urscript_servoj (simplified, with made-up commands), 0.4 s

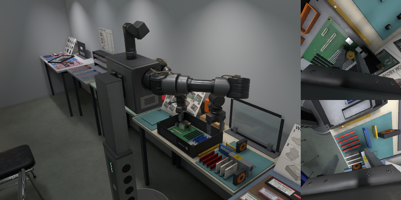R joints 96 59 -116 130 -72 -11 -105, 372 -366 232, 0 0 -100, 99 -11 0, 80. L joints 74 9 -112 85 -65 -13 -71, 471 84 84, 0 0 -100, 84 55 0, 33. Torso joints 878. Base. Camera -601 -1277 1054, 46 78 -42, 84 -53 -7
right: servoj([1.6794, 1.0311, -2.0236, 2.2725, -1.2560, -0.1888, -1.8320])
right: rq_move(70)
left: servoj([1.2996, 0.1572, -1.9465, 1.4875, -1.1324, -0.2309, -1.2325])
left: rq_move(177)
set_torso([0.878])
set_base([0.000, 0.000, 0.0000])

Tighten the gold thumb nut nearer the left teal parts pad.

right: servoj([1.6792, 1.0304, -2.0236, 2.2717, -1.2560, -0.1885, -1.8321])
left: servoj([1.3072, 0.1547, -1.9623, 1.4903, -1.1175, -0.2264, -1.3391])
left: rq_move(224)
set_base([0.000, 0.000, -0.0004])
